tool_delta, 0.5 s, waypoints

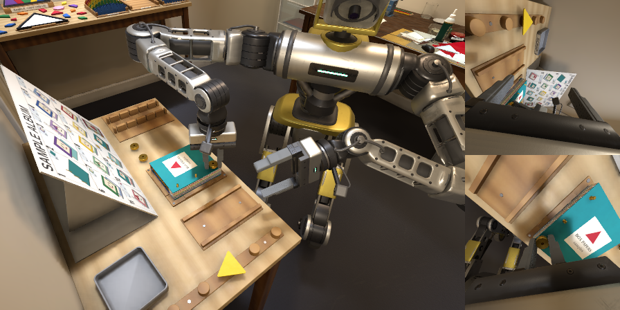R -33 527 504, 0 100 0, -99 0 -13, 23. L 84 442 376, -91 29 -29, -24 -95 -19, 110. Base. Camera 582, 3 70 71, 100 -4 0

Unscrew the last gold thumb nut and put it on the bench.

R499500501500500450515 L500500500 B500500500
